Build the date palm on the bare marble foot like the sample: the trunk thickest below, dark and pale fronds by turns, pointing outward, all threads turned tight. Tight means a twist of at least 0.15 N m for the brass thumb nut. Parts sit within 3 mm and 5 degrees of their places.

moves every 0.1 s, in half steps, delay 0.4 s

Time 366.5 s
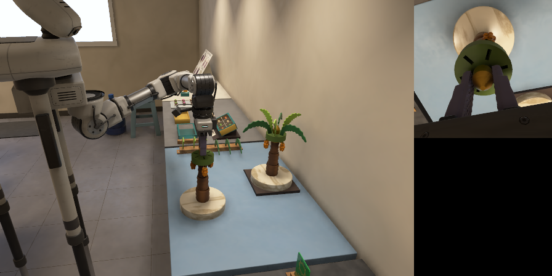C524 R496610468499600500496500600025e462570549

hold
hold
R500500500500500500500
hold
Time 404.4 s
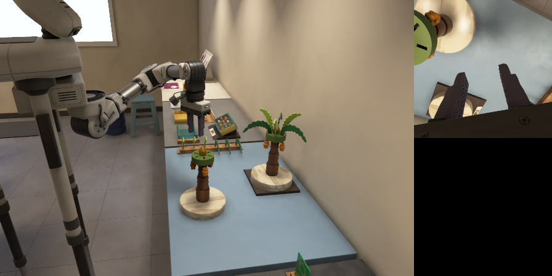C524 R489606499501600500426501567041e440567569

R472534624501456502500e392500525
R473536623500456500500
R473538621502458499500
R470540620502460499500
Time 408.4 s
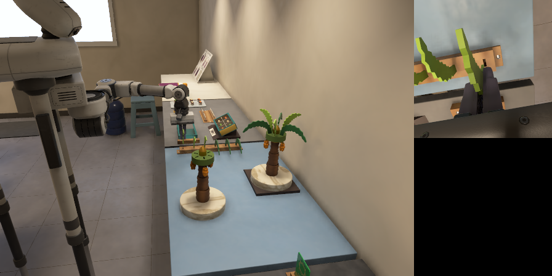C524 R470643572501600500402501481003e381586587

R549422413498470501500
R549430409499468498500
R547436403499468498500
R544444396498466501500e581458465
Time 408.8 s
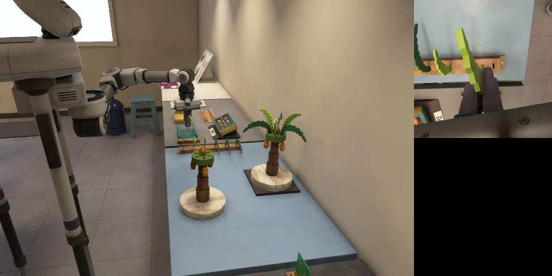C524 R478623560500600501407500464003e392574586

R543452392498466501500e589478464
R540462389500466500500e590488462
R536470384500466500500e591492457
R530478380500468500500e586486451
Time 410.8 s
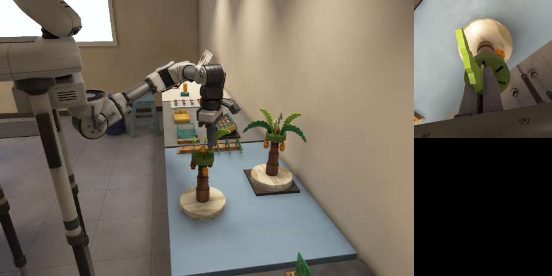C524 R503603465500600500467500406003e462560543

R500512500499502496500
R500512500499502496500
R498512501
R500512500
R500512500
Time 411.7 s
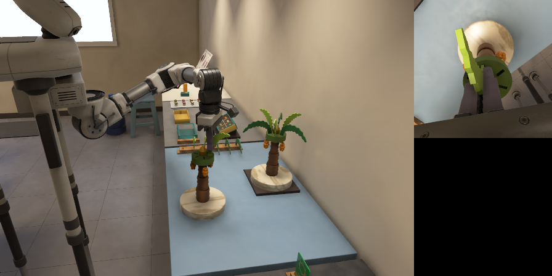C524 R503606465502600499466500406003e462562545

R500510500
hold
R500506500500500500500
hold
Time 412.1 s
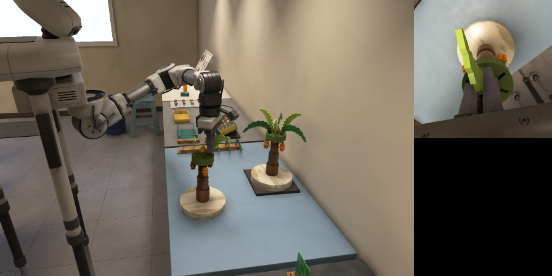C524 R503609465502600499466500406003e462563545

hold
R500500500
hold
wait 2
R500500500500500500511
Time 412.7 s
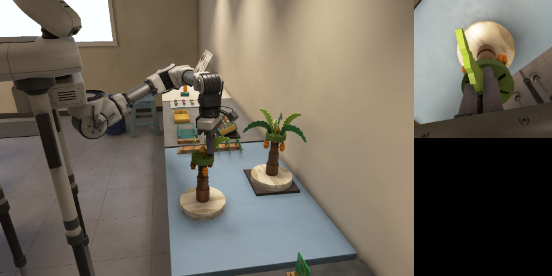C524 R503609465503600499466500406003e462563545

hold
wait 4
R500496500
R500480500
R500460500
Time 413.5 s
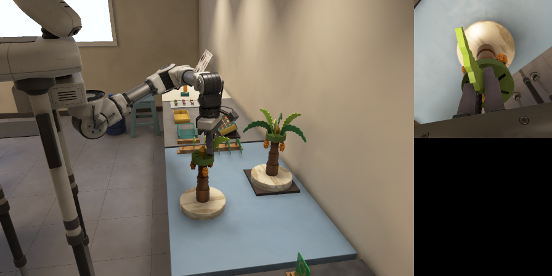C524 R503609465502600499466500406013e462563545

R500440500
R501430504
R501440519500504500500
R501458538500506500500
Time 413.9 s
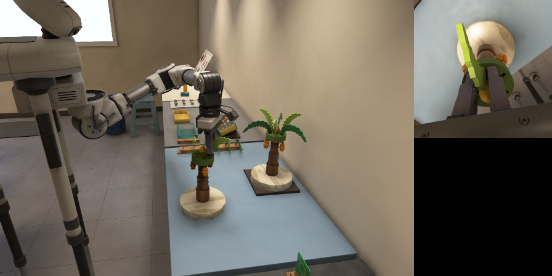C524 R503608465502600499466500406014e462562545

R504484563500510500500
R507504583500514500500
R509522603500520500500
R509532614502524499508
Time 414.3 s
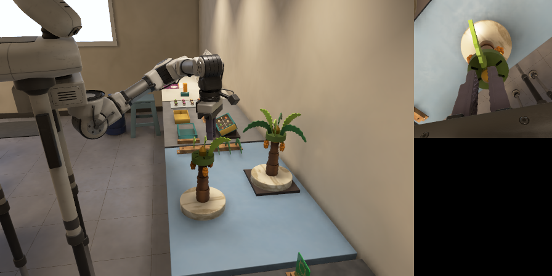C524 R503595467503600499465500406014e460557544

R508538619503528501500
R508540619503530501500e447534563
R509544621501532502500e441526558
R508546619500534500500e442526551
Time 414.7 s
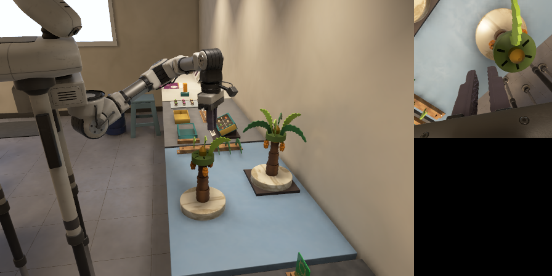C524 R505595483503600499456500410014e453560554

R510546618502536499500e441514543
R509546616502536499500e446516537
R507546617503536501500e454524532
R507550617503536501500
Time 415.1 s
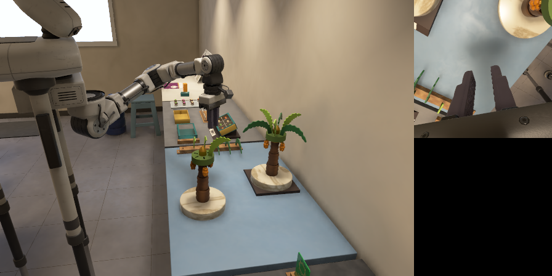C524 R506603508502600499438500422022e442568568

R509552616502536499500
R509554614502534499500
R508556612502532499500
R507560610503530501500
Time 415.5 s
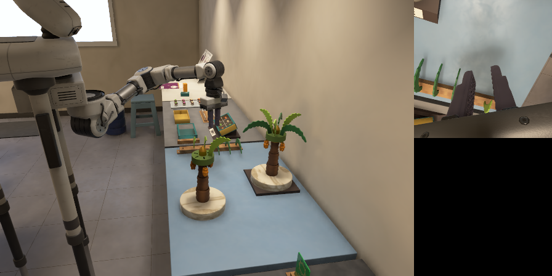C524 R507613532501600499420500440022e431573576

R508566606503528501500
R506570596502526499500
R505570575502520499500
R505566554502514499500
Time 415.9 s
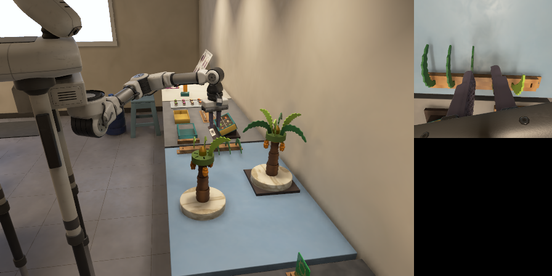C524 R509624556501600499408500462022e424581581

R503550531502510499500
R501534515
R500516506
hold
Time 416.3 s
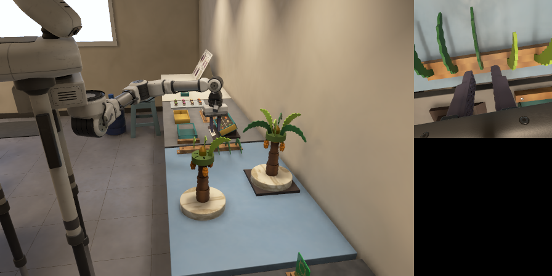C524 R510638576500600499402500479022e421589583

hold
R499502498
R500514500500502500500
R501530502
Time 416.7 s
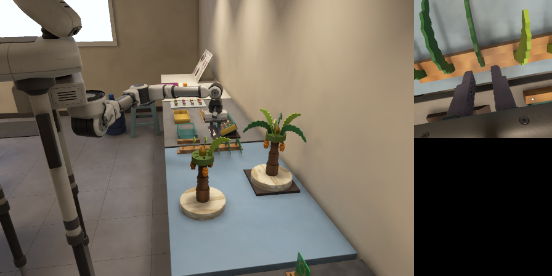C524 R510646580500600500401500483022e420593584

R503542501
R503544501
R500538500
R500528500
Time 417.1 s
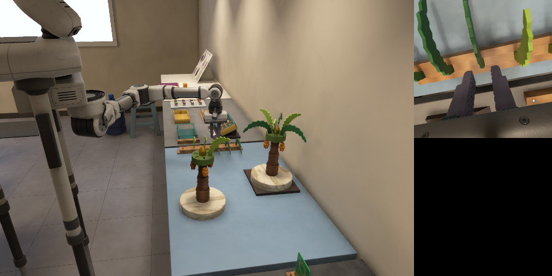C524 R510648580500600500401500484022e420593584

R500514500
hold
hold
R500500500500500500478
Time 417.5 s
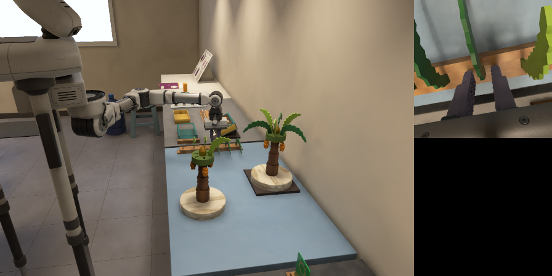C524 R510656580500600500401500484022e421597584

hold
hold
hold
hold
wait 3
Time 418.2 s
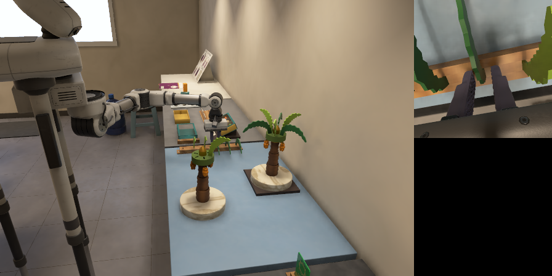C524 R510657580500600500401500484017e421598584

R500478500
R499454498500496500500
R499424492500480500500
R499408479500460500500
R497400458500440500500
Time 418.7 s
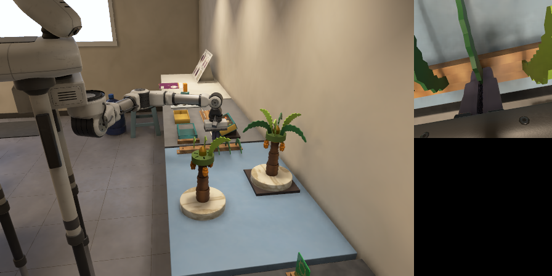C524 R510657580500600500401500484003e421598584

R497402439500426500500
R493410419498416501500
R493418407498408501500
R491428397498404501500
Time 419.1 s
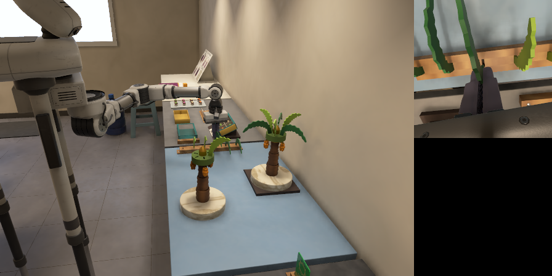C524 R510644579500600500405500470003e421591583

R491436390497404499500
R491444386497408499500
R491450384498412501500
R490456382498418501500
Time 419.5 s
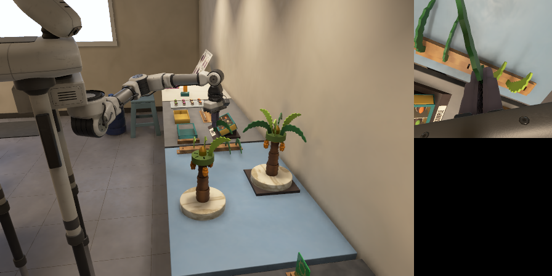C524 R509625563500600501437501422003e422580581

R489462380498424501500
R490468376498434501500
R490474376498444501500e551476460
R489478374498454501500e559494459
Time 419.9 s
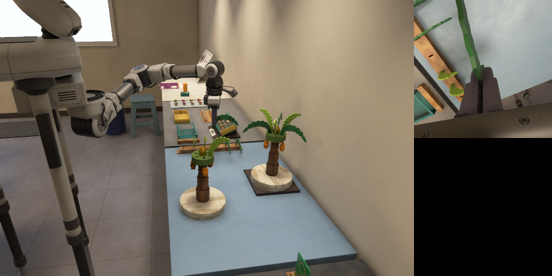C524 R507612540500600501498501400003e427569577

R490484376498462501500e561492452
R489488374500472500500e568502447
R490490376500480500500e567502441
R490496388498488501500
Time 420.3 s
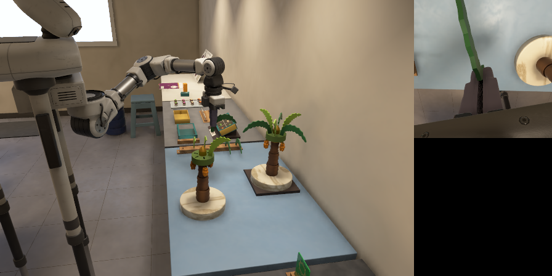C524 R506605514500600501544501410003e435559568

R493498407498494501500
R494500434
R497500458500498500500
R499500481
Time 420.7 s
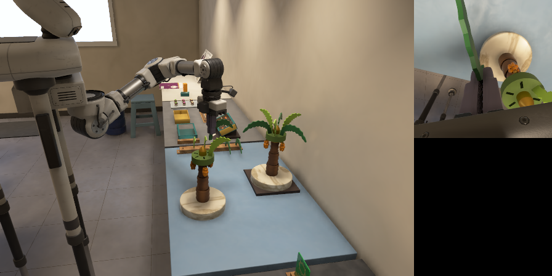C524 R504603488500600501562501422003e449559558

R500500494
hold
hold
R498502501
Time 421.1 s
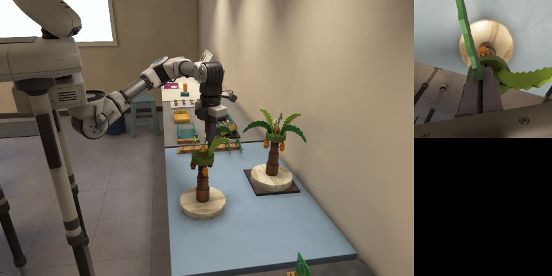C524 R503602473499600500565501424003e456557548

R498506501501500497500e503508503
R498510501e506512504
R497512499501502497500e505512502
R497512499501502497500e504510500
R499512498e504510500
